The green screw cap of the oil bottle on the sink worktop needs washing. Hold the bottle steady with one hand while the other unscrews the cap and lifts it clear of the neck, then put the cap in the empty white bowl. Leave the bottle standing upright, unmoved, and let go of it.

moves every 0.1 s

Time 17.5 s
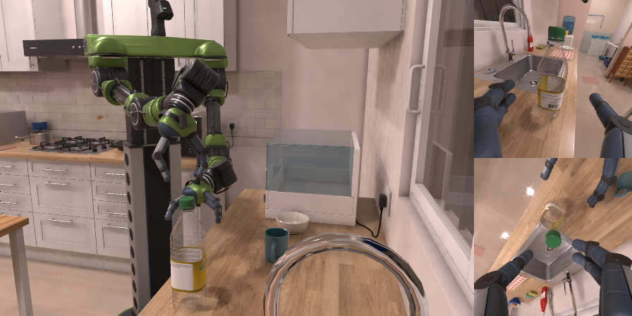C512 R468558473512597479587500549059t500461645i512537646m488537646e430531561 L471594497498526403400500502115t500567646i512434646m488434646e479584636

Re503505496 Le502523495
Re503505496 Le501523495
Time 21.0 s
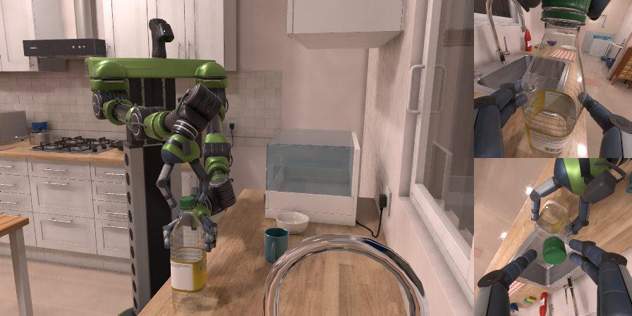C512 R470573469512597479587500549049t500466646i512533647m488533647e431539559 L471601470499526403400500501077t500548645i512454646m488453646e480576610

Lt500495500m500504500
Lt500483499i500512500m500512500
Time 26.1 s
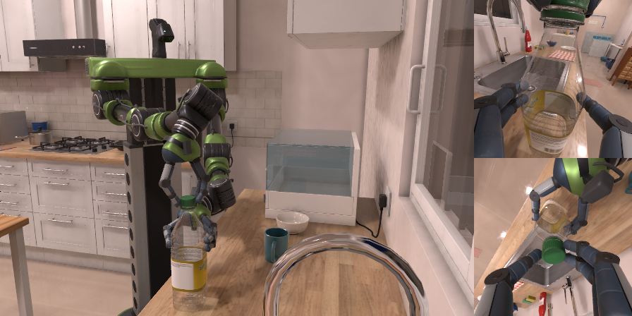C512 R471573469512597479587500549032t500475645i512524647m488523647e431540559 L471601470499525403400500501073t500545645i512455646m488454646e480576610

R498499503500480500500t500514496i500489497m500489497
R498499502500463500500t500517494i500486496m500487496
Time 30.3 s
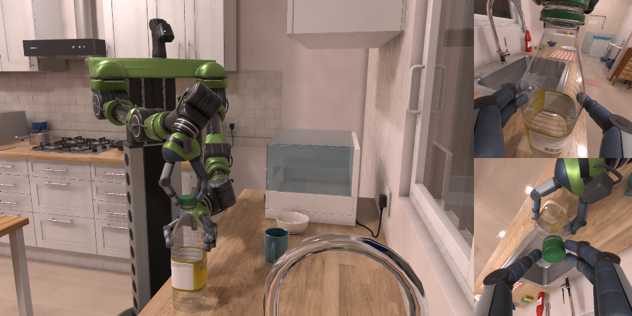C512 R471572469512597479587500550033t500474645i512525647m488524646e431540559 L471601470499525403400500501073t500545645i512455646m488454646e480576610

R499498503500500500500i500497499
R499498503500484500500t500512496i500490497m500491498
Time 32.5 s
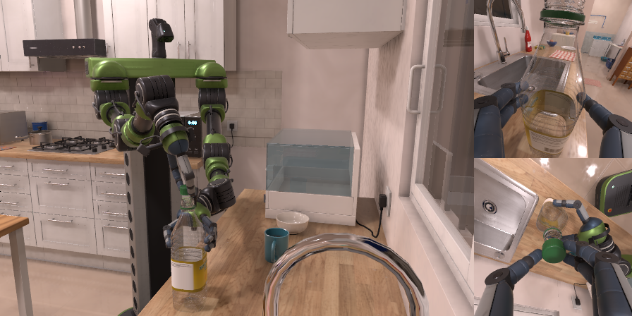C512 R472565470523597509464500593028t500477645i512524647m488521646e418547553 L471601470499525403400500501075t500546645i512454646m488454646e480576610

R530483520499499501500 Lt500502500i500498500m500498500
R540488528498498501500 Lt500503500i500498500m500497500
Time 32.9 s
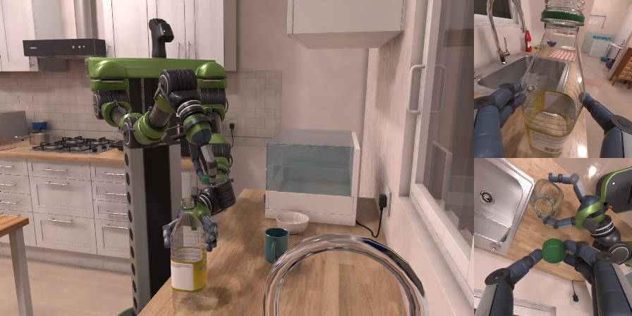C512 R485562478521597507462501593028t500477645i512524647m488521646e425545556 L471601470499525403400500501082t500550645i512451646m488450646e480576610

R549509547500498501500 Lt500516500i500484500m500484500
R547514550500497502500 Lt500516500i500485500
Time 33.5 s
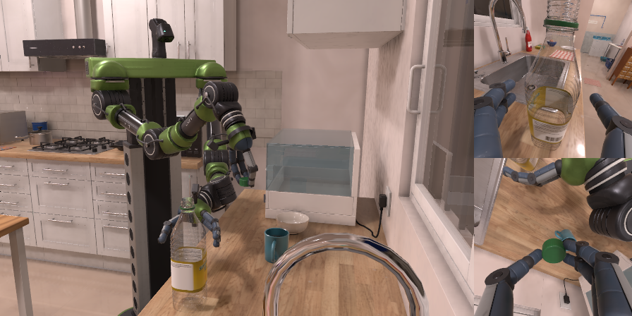C512 R508571503518598509459500591028t500477645i512524647m488521646e438556569 L471600476499526403400500501115t500567645i512435647m488434647e480584615

R536527555501498502500 L500495553500498500500
R534527555 L499506559499496501500
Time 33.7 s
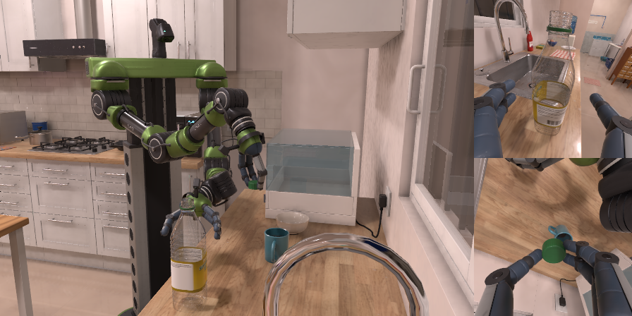C512 R515576512517598509458499591028t500477645i512524647m488521646e441561574 L471599485500526403400500500115t500567645i512435647m488434647e480593622

R533527555500498501500 L499521558498494502500
R532528555500498501500 L498534553498492503500
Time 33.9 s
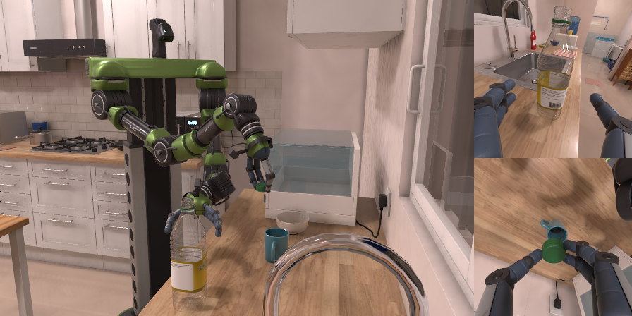C512 R520580521516598510457498590028t500477645i512524647m488521646e444565580 L471603495503525403400498496115t500567645i512435647m488434647e478602632

R531528556500498501500 L498543549498490503500
R530528556500498501500 L498546547498489503500
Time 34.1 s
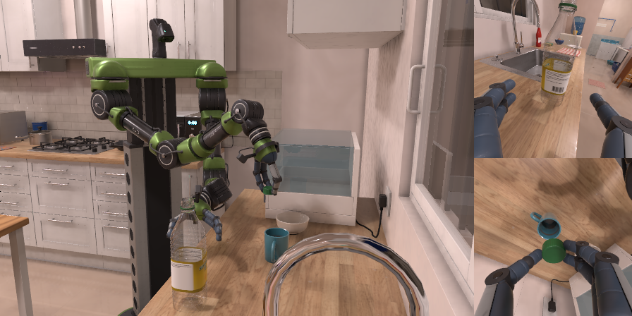C512 R526585531516598510456498590028t500477645i512524647m488521646e446568585 L471610503508524403401496490115t500567645i512435647m488434647e477609641

R529528557500498501500 L498544544498490503500
R529528558500498500500 L499538539499491502500
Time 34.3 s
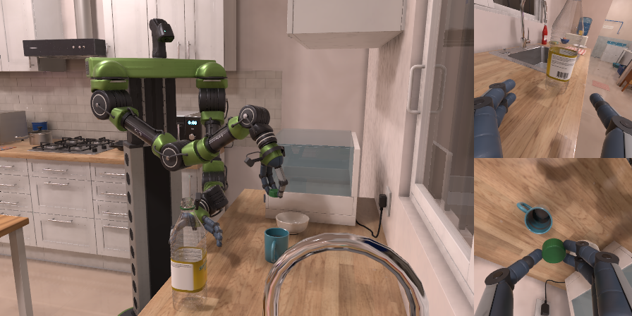C512 R531590540515598510455498589028t500477645i512524647m488521646e448572591 L471618510514524404401494484115t500567645i512435647m488434647e475614651

R528527558499498500500 L499530531499493502500
R527527558499498500500 L498522524500495501500
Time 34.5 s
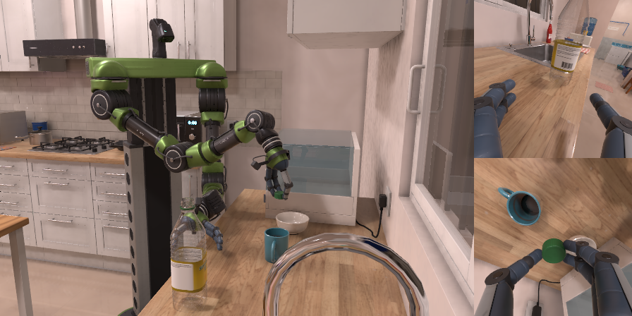C512 R536595550515598509454498589028t500477645i512524647m488521646e450574596 L471623515517524404402493481115t500567645i512435647m488434647e474617657

R526526558499497500500 L499513515500497501500
R525527559 L499506508
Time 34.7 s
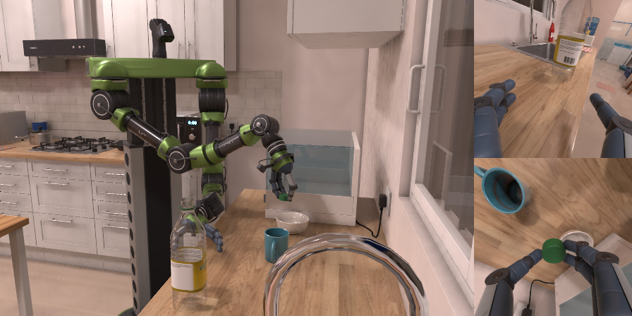C512 R541600560514599509452499588028t500477645i512524647m488521646e451577602 L471625518519524405403493479115t500567645i512435647m488434647e474619661

R524526559500498499500
R523527559500498499500
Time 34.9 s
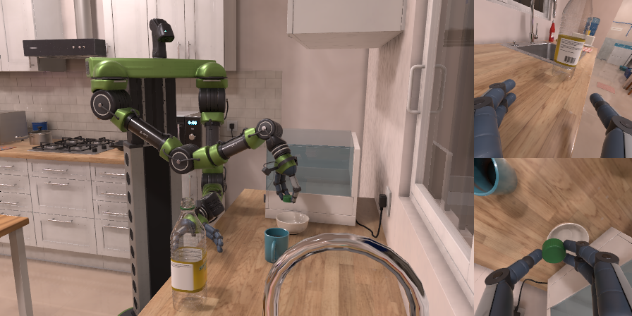C512 R546604570515598509451499587028t500477645i512524647m488521646e452578607 L471626518519524405403493479115t500567645i512435647m488434647e474619661

R520528552499498499500
R515531542
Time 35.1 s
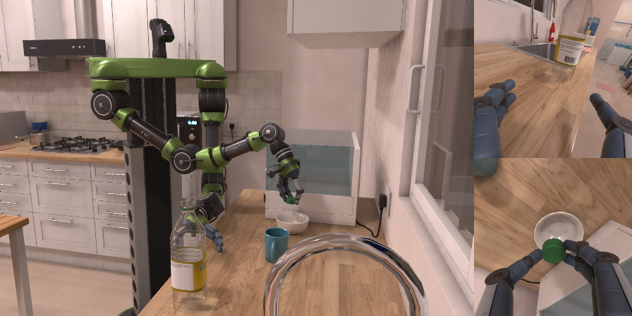C512 R550609578515599509450500587028t500477645i512524647m488521646e453580612 L471626518519524405403493479115t500567645i512435647m488434647e474619661

R509530527
R504526514
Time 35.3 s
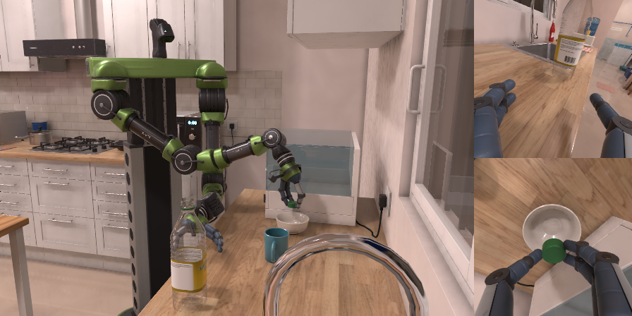C512 R551615583515599508450500587028t500477645i512524647m488521646e453581615 L471626518519524405403493479115t500567645i512435647m488434647e474619661

R501517505
R499509501
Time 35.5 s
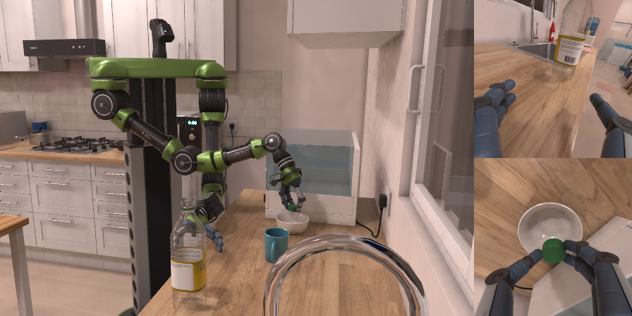C512 R552618583515599509450500587028t500477645i512524647m488521646e453582616 L471626518519524405403493479115t500567645i512435647m488434647e474619661

hold
hold
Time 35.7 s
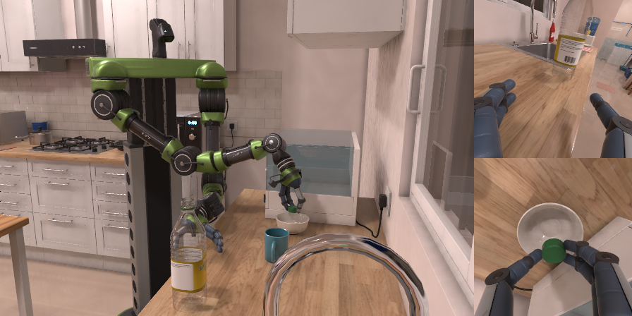C512 R552618583515599509450500587028t500477645i512524647m488521646e453582616 L471626518519524405403493479115t500567645i512435647m488434647e474619661

hold
hold
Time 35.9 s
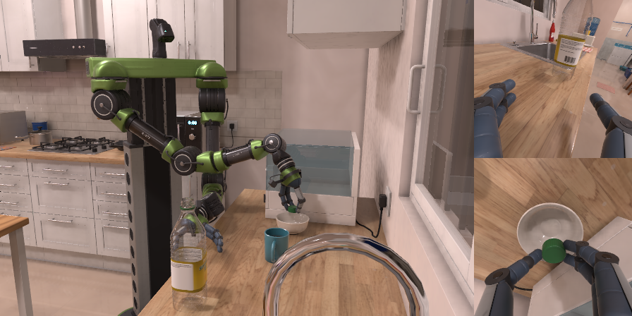C512 R552618583515598509450500587028t500477645i512524647m488521646e453582616 L471626518519524405403493479115t500567645i512435647m488434647e474619661

hold
R498499500 L498500499
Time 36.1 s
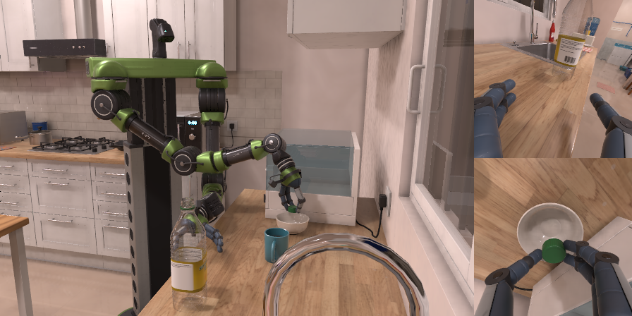C512 R551618583515598509450500587028t500477645i512524647m488521646e453582616 L471626518519524405403493479115t500567645i512435647m488434647e474619661

R498499499 L498501498
hold
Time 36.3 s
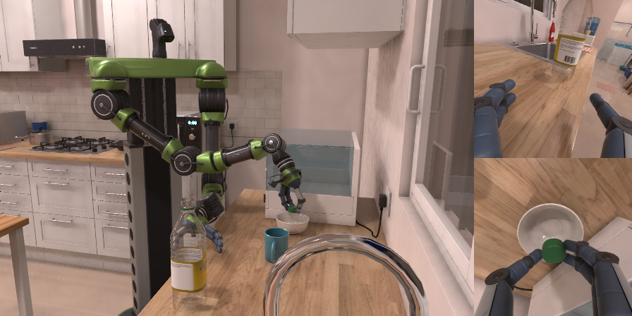C512 R551618583515598509450500587028t500477645i512524647m488521646e452582616 L471626518519524405403493479115t500567645i512435647m488434647e474619661

R498499499 L498500499
hold
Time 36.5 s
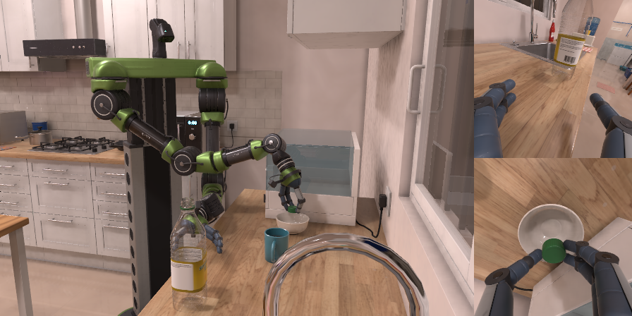C512 R551618583515598509450500587028t500477645i512524647m488521646e452582616 L471626517519524405403493479115t500567645i512435647m488434647e474619661

hold
hold
R500508500500499500500
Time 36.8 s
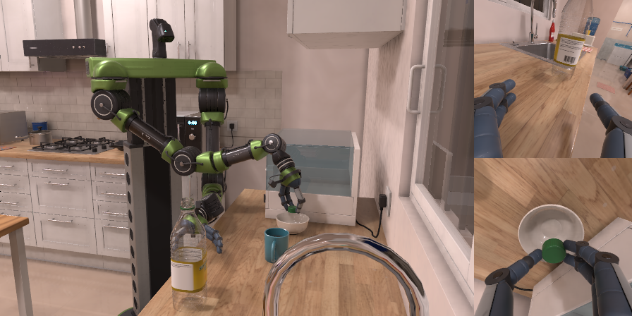C512 R551618583515598509450500587028t500477645i512524647m488521646e452582616 L471626517519524405403493479115t500567645i512435647m488434647e474619661

R500517499
R500528499
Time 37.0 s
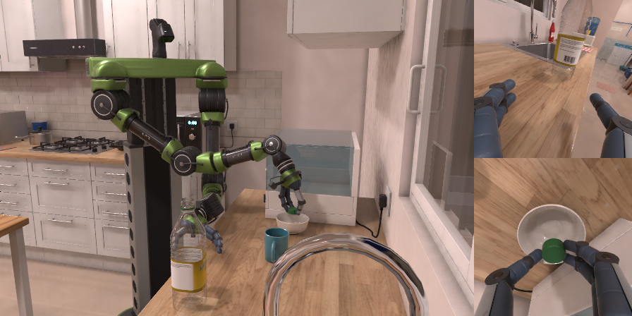C512 R552621583515599509449500586028t500477645i512524647m488521646e452582616 L471626517519524405403493479115t500567645i512435647m488434647e474619661

R499532500
R499531500
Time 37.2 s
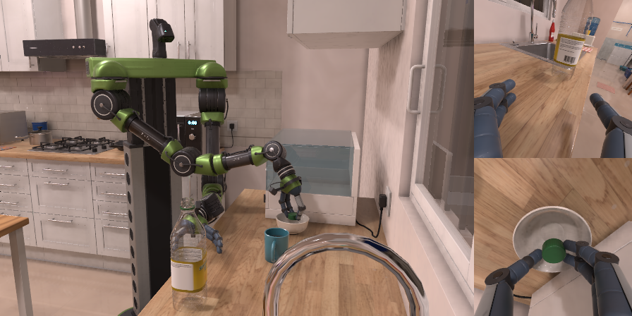C512 R552626582515599509449500586028t500477645i512524647m488521646e452583616 L471626517519524405403493479115t500567645i512435647m488434647e474619661

R499525501
R499517501
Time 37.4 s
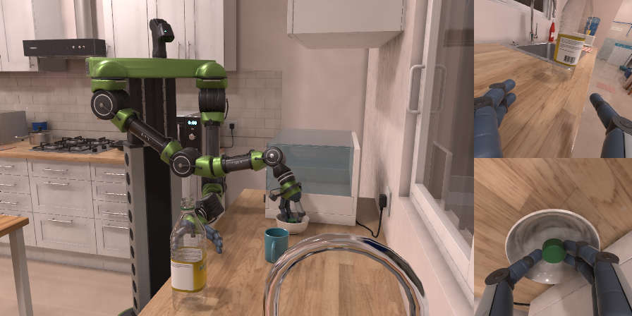C512 R552631582515599509449500586028t500477645i512524647m488521646e451584616 L471626517519524405403493479115t500567645i512435647m488434647e474619661

R498511501
hold
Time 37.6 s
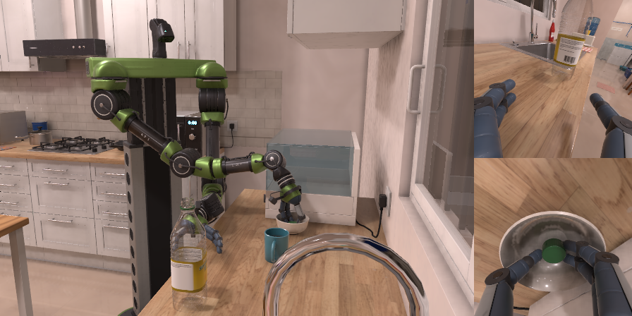C512 R552634582515599509449500586028t500477645i512524647m488521646e451584616 L471626517519524405403493479115t500567645i512435647m488434647e474619661

R498502500
hold
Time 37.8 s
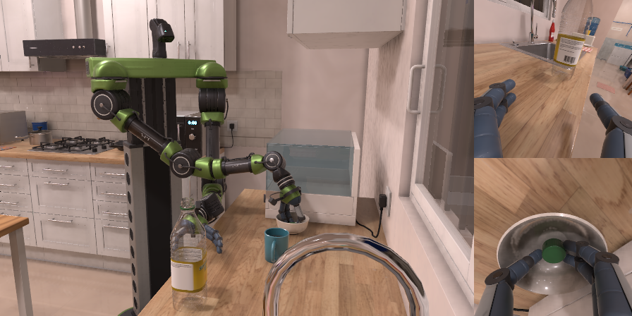C512 R552634582515599509449500586028t500477645i512524647m488521646e451584616 L471626517519524405403493479115t500567645i512435647m488434647e474619661

hold
hold
R499498501t500504499i500495499m500497499
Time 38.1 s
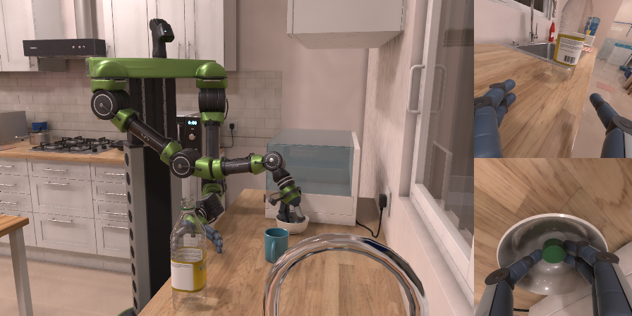C512 R552634582515599509449500586028t500477645i512524647m488521646e451584616 L471626517519524405403493479115t500567645i512435647m488434647e474619661

R499497501t500499500i500499500m500499500
R499496501t500498500i500501500m500502500
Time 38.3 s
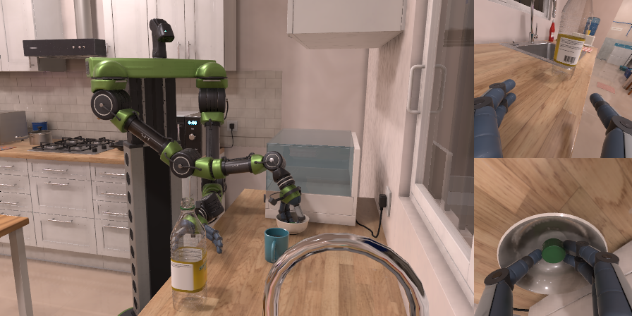C512 R552634582515599509449500586030t500475645i512524647m488521646e451584616 L471626517519524405403493479115t500567645i512435647m488434647e474619661

R499496501t500498500i500503500m500503500
R499494500
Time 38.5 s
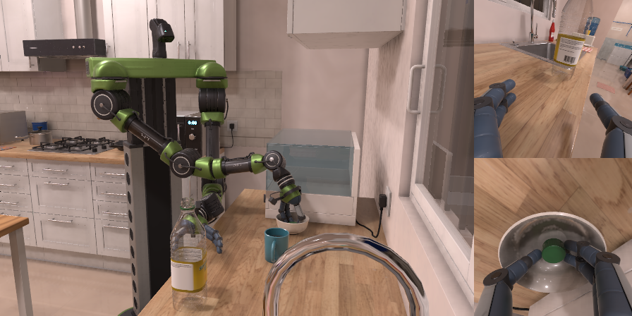C512 R552633582515599509449500586033t500474645i512526647m488523646e451584616 L471626517519524405403493479115t500567645i512435647m488434647e474619661

R499491500
R498482500
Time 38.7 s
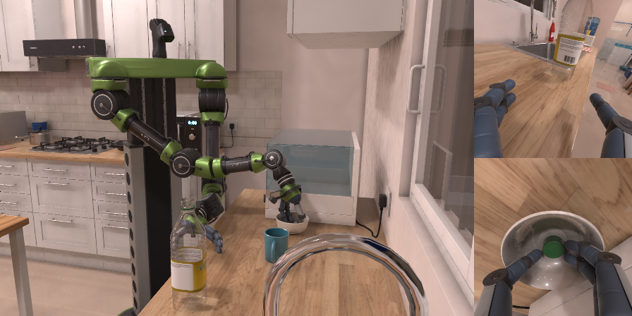C512 R552632582515599509449500586034t500474645i512527647m488524646e451584616 L471626517519524405403493479115t500567645i512435647m488434647e474619661

R498473501t500496500i500503500m500505500
R499462501t500493500i500506499m500509500
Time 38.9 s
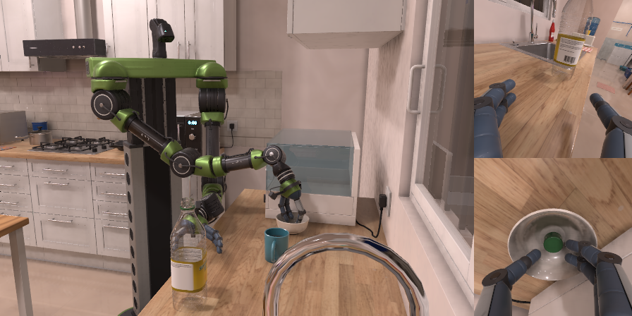C512 R552627582515598509449500586038t500472645i512528647m488526646e451584616 L471626517519524405403493479115t500567645i512435647m488434647e474619661

R499456501t500493500
R499455500i500504500
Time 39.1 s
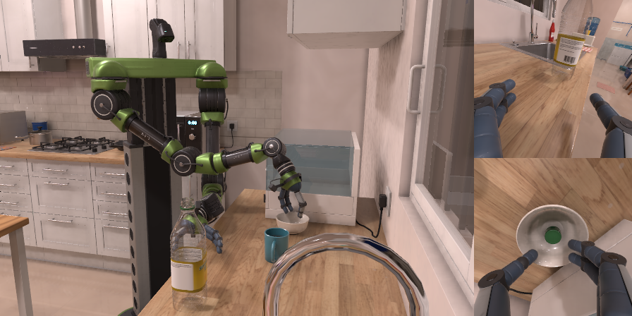C512 R552620582515598509449500586047t500467645i512532646m488532646e452583616 L471626517519524405403493479115t500567645i512435647m488434647e474619661

R499461500
R498474501
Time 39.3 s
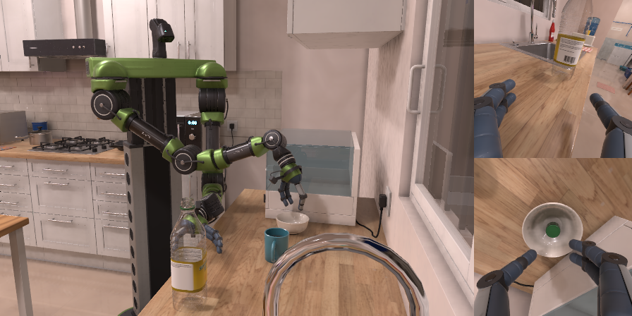C512 R552613582515598509449500586049t500466645i512533647m488533646e453581615 L471626517519524405403493479115t500567645i512435647m488434647e474619661

hold
hold
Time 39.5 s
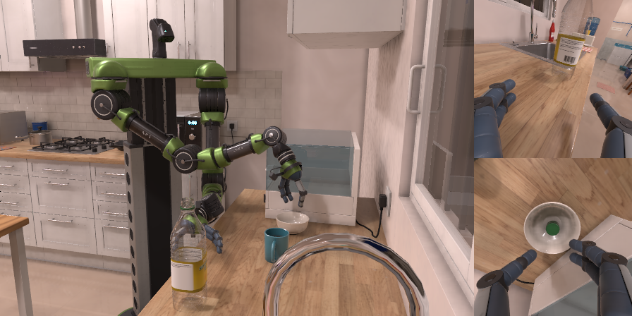C512 R552612583515598509449500586049t500466645i512533647m488533646e454580615 L471626517519524405403493479115t500567645i512435647m488434647e474619661

hold
R499499500
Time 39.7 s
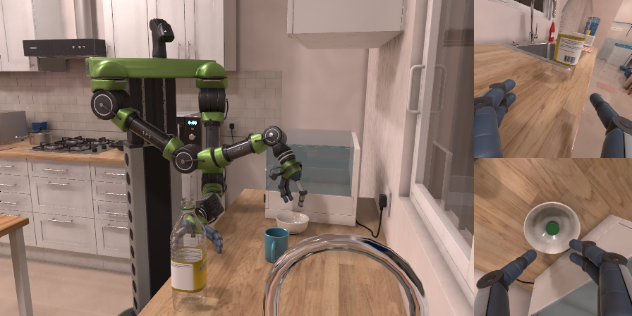C512 R552611583515599509449500586049t500466645i512533647m488533646e454580615 L471626517519524405403493479115t500567645i512435647m488434647e474619661

hold
hold
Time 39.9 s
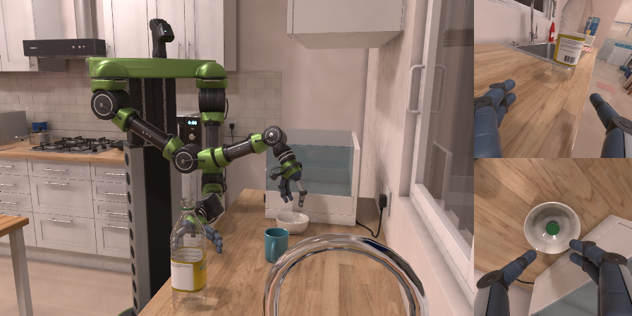C512 R552611582515599509449500586049t500466645i512533647m488533646e454580615 L471626517519524405403493479115t500567645i512435647m488434647e474619661

hold
hold
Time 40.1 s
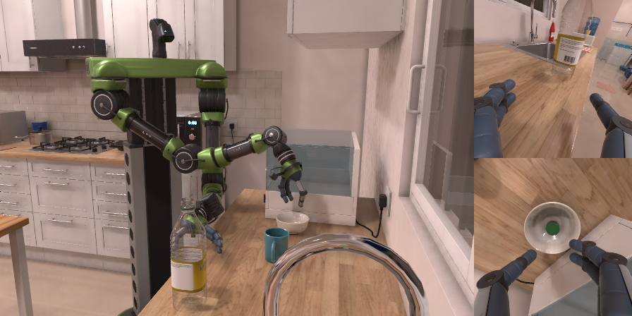C512 R552611582515599509449500586049t500466645i512533647m488533646e454580615 L471626517519524405403493479115t500567645i512435647m488434647e474619661

hold
hold
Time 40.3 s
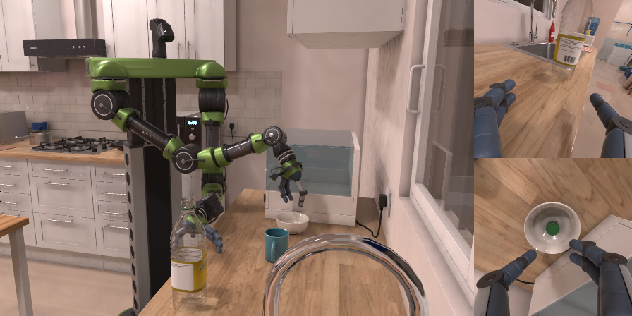C512 R552611582515599509449500586049t500466645i512533647m488533646e454580615 L471626517519524405403493479115t500567645i512435647m488434647e474619661

done
